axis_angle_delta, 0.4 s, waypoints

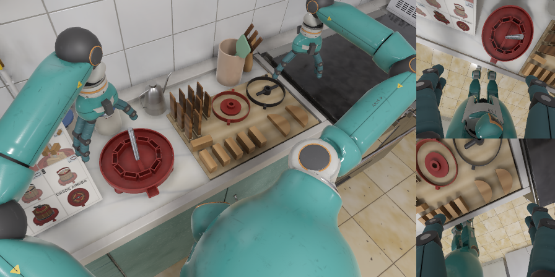R 249 -600 262, -7 4 -100, -68 -74 2, 126, tips 0 -75 146, 12 74 147, -12 74 147. L 439 3 357, 0 0 -100, 0 -100 0, 126, tips 0 75 145, 12 -74 147, -12 -74 147. Base. Camera 26 197 924, 33 -48 -81, -77 -64 6

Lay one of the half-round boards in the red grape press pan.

right position: 0.2 -0.2 -3.3; rotation: 0.07 0.12 0.99 22.7
left position: 0.0 0.0 0.0
